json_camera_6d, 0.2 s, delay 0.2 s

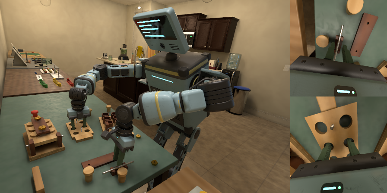R -387 183 916, -10 94 31, 81 -10 57, 50. L -110 256 632, -21 95 23, -57 -31 76, 24. Base. Camera 512, 10 -94 -31
{"right": {"position": [-0.387, 0.183, 0.916], "rotation": [-0.573, -0.311, 0.759, 0.814, -0.104, 0.571], "gripper": 0.050}, "left": {"position": [-0.110, 0.256, 0.632], "rotation": [-0.792, -0.028, -0.610, -0.572, -0.314, 0.758], "gripper": 0.024}, "base": [0.000, 0.000, 0.000]}

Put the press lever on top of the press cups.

{"right": {"position": [-0.387, 0.183, 0.917], "rotation": [-0.575, -0.309, 0.758, 0.812, -0.106, 0.573], "gripper": 0.000}, "left": {"position": [-0.110, 0.256, 0.632], "rotation": [-0.792, -0.028, -0.610, -0.572, -0.314, 0.758], "gripper": 0.024}, "base": [0.000, 0.000, 0.000]}
